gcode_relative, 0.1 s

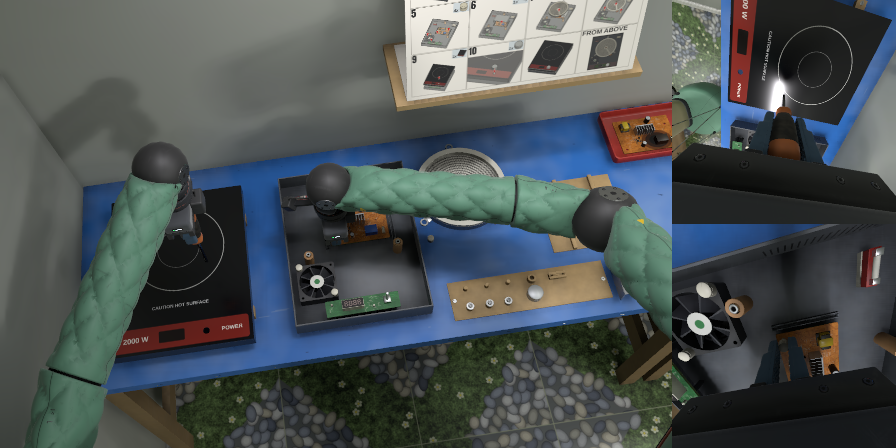R 783 199 43, 0 -1 -100, 99 -12 0, 13. L 772 469 246, 0 0 -100, 99 -12 0, 29. Base. Camera 105 317 1415, 46 -8 -89, -26 -96 -5

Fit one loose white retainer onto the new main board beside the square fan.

T1 G91 G1 X0.5 Y0.1 Z-2.2 A0.0 B0.0 C0.0 S0.0
T2 G91 G1 X0.0 Y0.0 Z0.0 A0.0 B0.0 C0.0 S0.0
